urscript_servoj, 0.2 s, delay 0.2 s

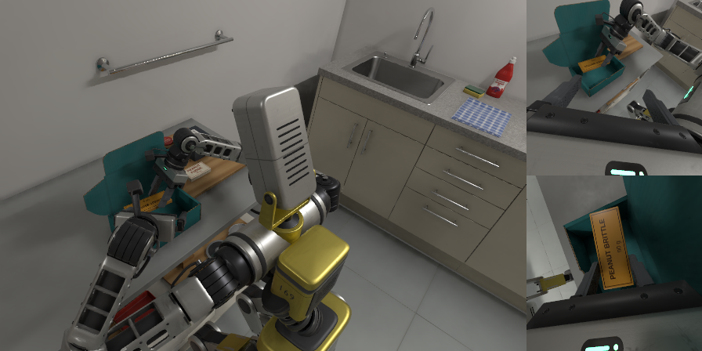R joints 78 9 -60 91 -99 88 -7, 441 93 881, 6 50 -87, 99 -12 0, 51. L joints 28 73 49 140 -51 92 21, 235 229 1062, 58 -62 -54, -74 -68 -1, 110. Torso joints 234. Base. Camera -273 545 1676, 46 -63 -63, -74 -66 13
servoj([1.3591, 0.1648, -1.0519, 1.5798, -1.7283, 1.5272, -0.1279]) # right
rq_move(137) # right
servoj([0.4946, 1.2794, 0.8514, 2.4357, -0.8902, 1.6094, 0.3644]) # left
rq_move(0) # left
set_torso([0.234])
set_base([0.000, 0.000, 0.0000])

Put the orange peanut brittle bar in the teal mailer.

servoj([1.3513, 0.1668, -1.0544, 1.5693, -1.7315, 1.5175, -0.1446]) # right
rq_move(160) # right
servoj([0.4944, 1.2785, 0.8514, 2.4358, -0.8902, 1.6094, 0.3642]) # left
